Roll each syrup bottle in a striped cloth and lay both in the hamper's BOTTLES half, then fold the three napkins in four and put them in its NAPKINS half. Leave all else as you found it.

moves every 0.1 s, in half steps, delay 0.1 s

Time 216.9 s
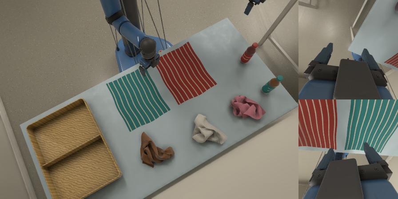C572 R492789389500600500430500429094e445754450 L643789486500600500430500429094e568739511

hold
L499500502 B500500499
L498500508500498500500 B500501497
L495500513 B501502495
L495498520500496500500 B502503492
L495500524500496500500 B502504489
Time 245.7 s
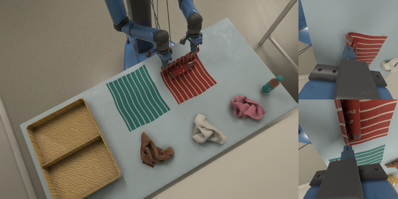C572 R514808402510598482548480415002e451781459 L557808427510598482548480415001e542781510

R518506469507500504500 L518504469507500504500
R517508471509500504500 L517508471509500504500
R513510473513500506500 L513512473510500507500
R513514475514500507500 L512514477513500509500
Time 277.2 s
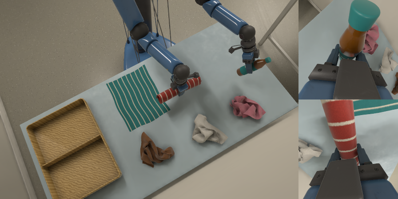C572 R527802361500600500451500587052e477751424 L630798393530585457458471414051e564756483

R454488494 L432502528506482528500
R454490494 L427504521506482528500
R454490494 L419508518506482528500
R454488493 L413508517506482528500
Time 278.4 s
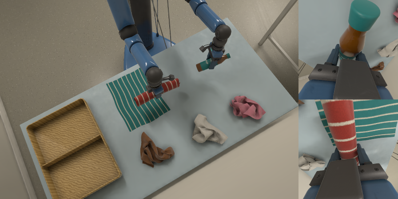C572 R498798357501600501451500587052e464756427 L575805402487596474515476404051e551761490

R460490495 L404512503506482528500
R462492496 L409510503506484528500
R464492495 L418508503505484525500
R468494497 L425508502504484524500
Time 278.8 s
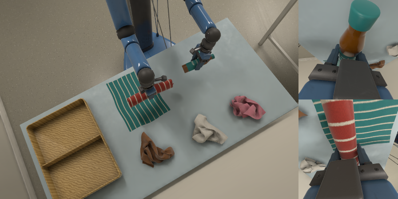C572 R489796355501600500451500587052e460757427 L554808403471592475533485407051e548762493

R471494499 L432506502504486522500
R476492499 L441504502504488520500
R479492498 L454502502503490517500
R485494499 L465502503504490515500
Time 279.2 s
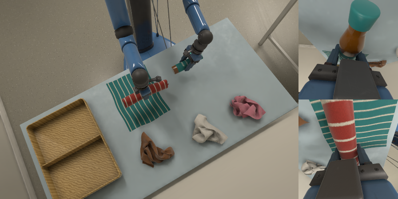C572 R482796354501600501451500587052e458758428 L538810403458587474546496411051e545763496

R491496500 L481498502502494510500
hold
hold
R502494501
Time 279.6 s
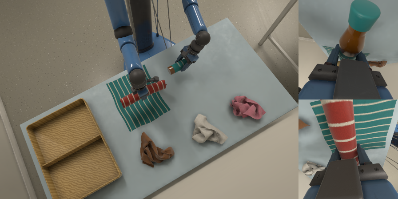C572 R480796354501600501451500587052e457758428 L535811403454585474549499413051e545763496

hold
hold
L501498503
R500494504
hold
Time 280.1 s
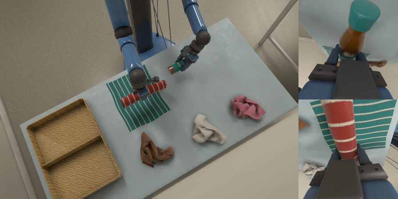C572 R480796354501600501451500587052e457758428 L535811403454585474549499413051e545763496

hold
hold
B500497500
B500488500
R498496499 B500475500
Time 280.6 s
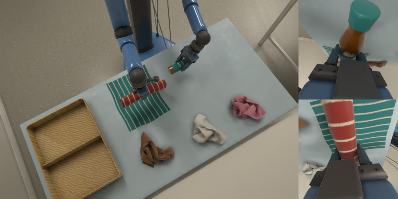C572 R480795354501600500451500587052e457758428 L535811403454585474549499413051e545763496

L494496499 B500463501
B500455501
B500452500
B500452500
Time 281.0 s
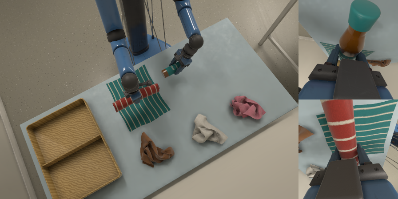C572 R465795346500600500451500587052e440758418 L520811394454585474549499413051e527763487

B500457501
B500466501
B500477501
B500489500
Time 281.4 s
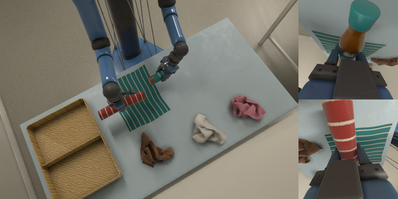C572 R450796337501600501451500587052e428758411 L505811386455585474549499413051e515763480

hold
hold
B500499500
hold
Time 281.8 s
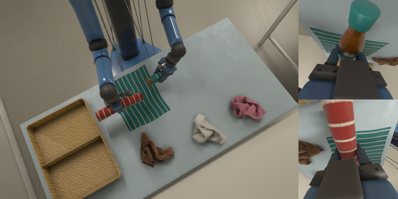C572 R449795336501600500451500587052e425758410 L503811385454585473549499413051e513763479

B500496500
B500495500
B500495500
B500496500
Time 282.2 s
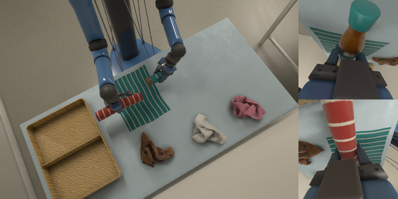C572 R448796335501600500451500587052e424758409 L502811384454585474549499413051e512763478

B500495500
B500495501
B500494501
B500493500
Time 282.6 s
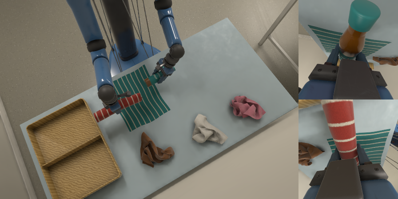C572 R446795335500600500451500587052e422758408 L500811384454585473549499413051e510763477

R497496501 B500493499
B500493500
B500492500
B500491500
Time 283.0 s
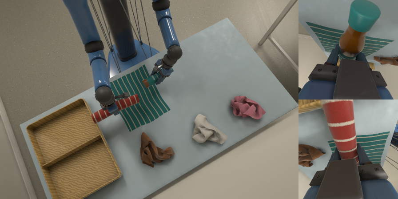C572 R443796333501600501451500587052e419758406 L497811382454585474549499413051e506763475

B500491500
B500491500
B500491500
B500490500
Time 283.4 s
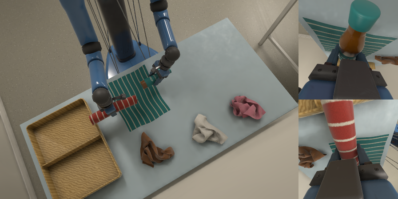C572 R440795331501600500451500587052e416758405 L494811380454585473549499413051e504763474

B500490501
B500490501
B500490500
B500489500
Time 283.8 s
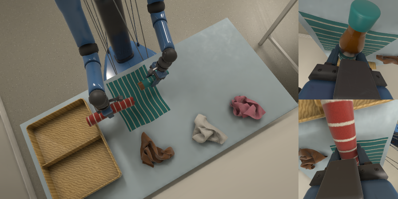C572 R436795329501600501451500587052e413758402 L490811378454585473550499413051e500763472

B500489500
B500489500
B500489500
B500489500
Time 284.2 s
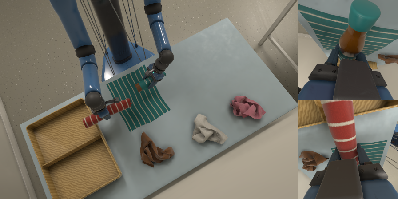C572 R432796327501600501451500587052e408758400 L486811376454585473549499413051e496763469

B500489500
B500490500
B500490500
B500489500
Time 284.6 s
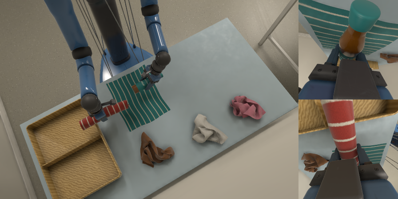C572 R427796324501600501451500587052e403758397 L482811373454585473549499413051e491763467

B500489500
B500490501
B500491500
B500490500
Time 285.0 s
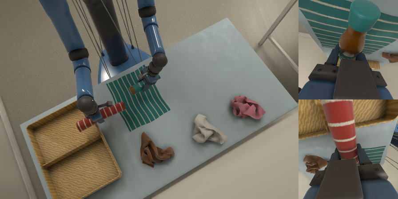C572 R424796322501600501451500587052e400758396 L478811371454585473550499413051e488763465

B500490500
B500491501
B500492500
B500492500
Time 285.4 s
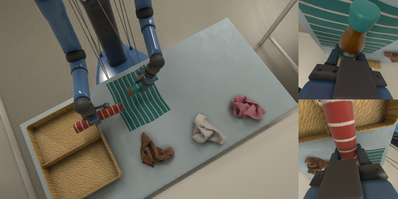C572 R420795320501600501451500587052e397758393 L475811369454585473550499413051e484763463

B500492500
B500493500
B500493500
B500494500
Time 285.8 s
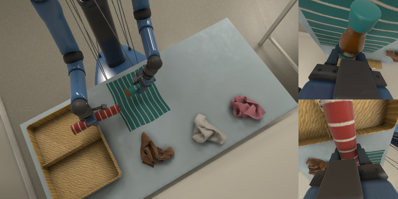C572 R417796318501600501451500587052e393758391 L471811367454585473550499413051e480763461

B500494500
B500495500
B500495500
B500496500
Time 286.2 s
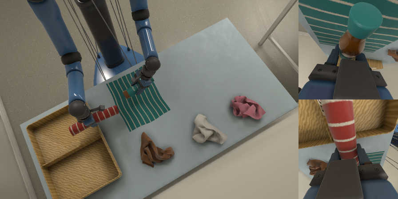C572 R415796317501600501451500587052e391758390 L469811366454585473550499413051e478763460

B500496500
B500497500
B500498500
B500498500
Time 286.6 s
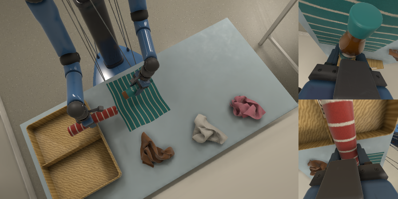C572 R413796316501600501451500587052e390758390 L468811365454585473550499413051e477763459

hold
hold
B500496500
B500489500
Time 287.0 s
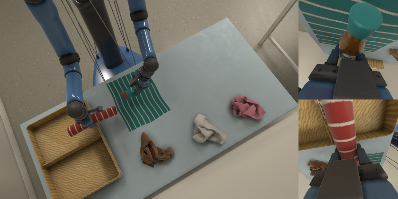C572 R413795316501600501451500587052e389758389 L467811365454585473550499413051e476763459

B500487501
B500492500
hold
hold
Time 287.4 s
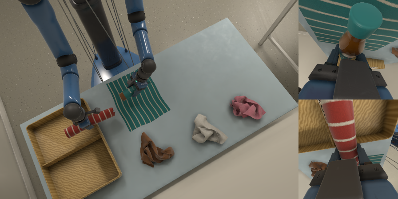C572 R409796314501600501451500587052e386758387 L463811363455585473550499413051e473763457

hold
hold
hold
hold
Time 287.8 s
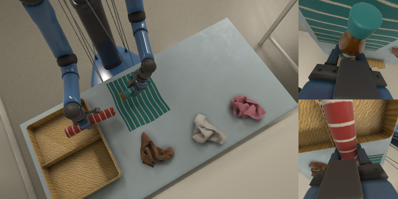C572 R411795314500600500451500587052e386758388 L465811363454585473550499413051e473763457

hold
hold
hold
R485494499 L503500504
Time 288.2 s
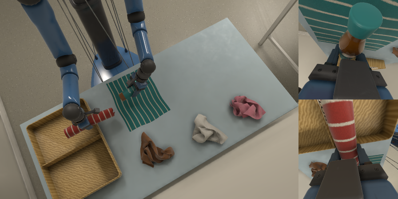C572 R409796314501600501451500587052e386758387 L463811363455585473550499413051e473763457

R466496492 L501504503
R445498486 L499508502
R431498481 L497512501
R421498478 L497514501
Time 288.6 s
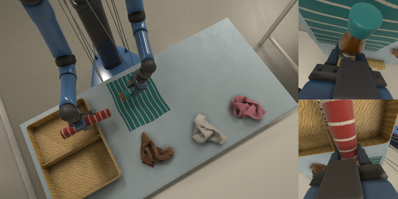C572 R401796311501600501451500587052e383758386 L464813363454585473550499413051e473763457

R417498478499500502500 L499516502
R417498483 L502516501
R420500485 L502516501500502500500
R428500488 L499516502
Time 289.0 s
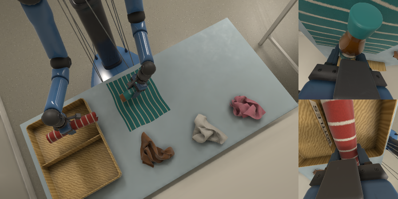C572 R385796307501600500451500587052e378757384 L464817363454585473550500413051e473763457

R438502494 L499516502
R451516504 L499514502
R462532512 L501512503
R471542517 L501510503
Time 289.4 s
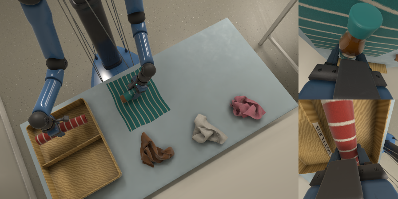C572 R370800306500600500451500587052e373757385 L463822363454585474549500413051e473763456

R476548517 L502510501
R484548514 L502508501
R493544510 L501506503
R498540508 L499504502
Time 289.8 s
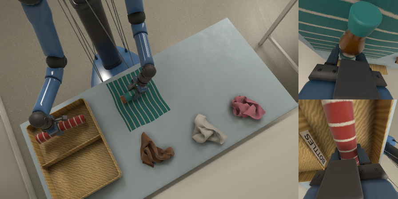C572 R366811309500600500451500587052e372759388 L464824363454585474549500413051e473763456

R496536507 L499504502
R495526511 L502502501500500500500
R492518516 L502500501
R490514520
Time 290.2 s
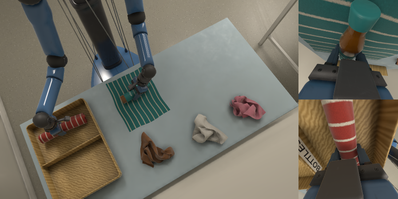C572 R365818310500600500451500587052e372759390 L464825363454585474549500413051e474763456

R488512523 L499500502
R488510523
R489508521
R491506518
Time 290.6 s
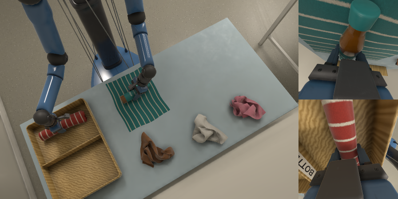C572 R362822315500600500451500587052e372761394 L464826363454585474549500413051e474763456

R493504514 L502498501
hold
hold
hold
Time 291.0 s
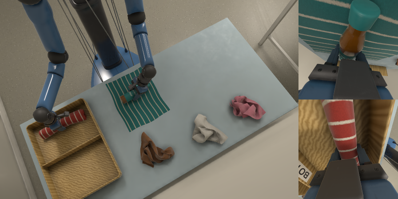C572 R361824317500600500451500587052e372761396 L464826363454585474549500413051e474763455

R499498502
R499500502
R498502504
R498502504 L499500502
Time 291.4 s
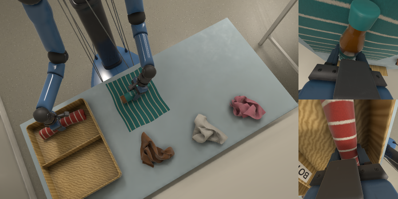C572 R361824317500600500451500587052e372761396 L464826363454585474549500413051e474763455

R498504504
R498504504 L499500502500500500506
hold
L500502500502500501510
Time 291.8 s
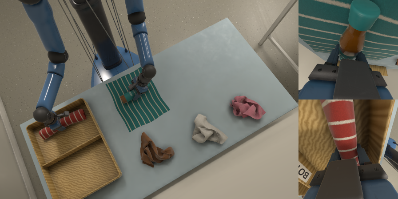C572 R361824318500600500451500587052e372761397 L464826363454585474549499413051e474763455

L500502500502500501507
hold
hold
hold
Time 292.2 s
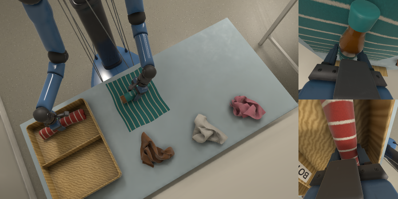C572 R361824318500600500451500587052e372761397 L464826363453585474549500413058e474763455

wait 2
L500500500500500500505
R501500503500500500504 L500500500500500500509
R501498503
R499500502502500501510 L500498500500500500512
hold
